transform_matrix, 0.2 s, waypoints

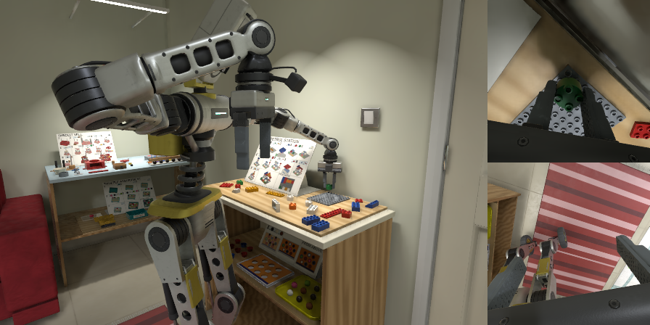R 350 -330 351, 0 0 -100, 0 -100 0, 110. L 396 608 59, 0 -1 -100, 100 -4 0, 30. Base. Camera 538 -841 442, -38 91 -18, 92 38 -2
right matrix: 1.000 -0.001 0.000 0.350 -0.001 -1.000 0.000 -0.330 0.000 0.000 -1.000 0.351; gripper: 0.110
left matrix: 0.037 0.999 0.001 0.396 0.999 -0.037 -0.007 0.608 -0.007 0.001 -1.000 0.059; gripper: 0.030
base: 0.000 0.000 0.000

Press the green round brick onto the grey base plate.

left matrix: 0.038 0.999 0.000 0.396 0.999 -0.038 -0.007 0.608 -0.007 0.001 -1.000 0.052; gripper: 0.021
